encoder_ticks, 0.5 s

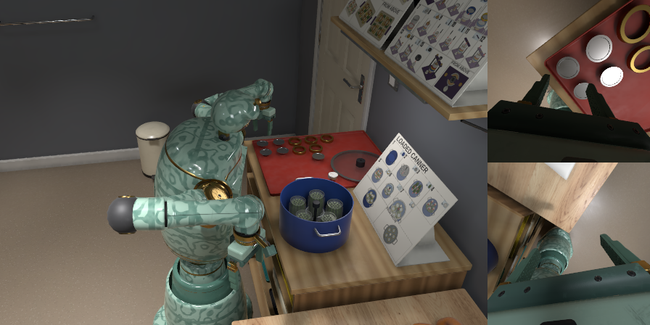R joints 66 136 -37 141 -87 102 -168, 229 -419 196, 0 0 -100, -48 -88 0, 110. L joints 120 129 -90 123 141 -138 106, 206 557 94, 0 -1 -100, 86 -52 1, 67. Torso joints 231. Base. Camera 319 -1267 1100, -9 83 -54, 99 10 -1
2796,3598,1622,3650,1060,3203,140,110,3419,3513,1025,3452,3657,481,3252,67,231,0,0,2048

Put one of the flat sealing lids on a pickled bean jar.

2793,3592,1617,3652,1055,3198,148,110,3483,3554,897,3444,3513,551,3167,67,234,0,0,2048
